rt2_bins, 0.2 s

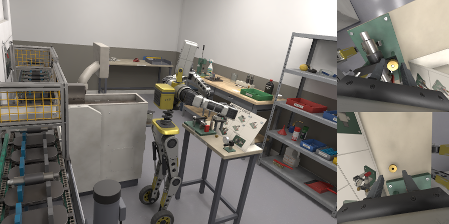R 413 -118 77, -1 -1 -100, -100 -8 1, 50. L 402 81 128, 0 1 -100, 88 -48 -1, 42. Base. Camera -808 -1735 862, 39 86 -33, 92 -38 12

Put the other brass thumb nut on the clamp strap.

0 128 128 128 128 128 128 140 128 128 128 128 128 213 157 128 128 128
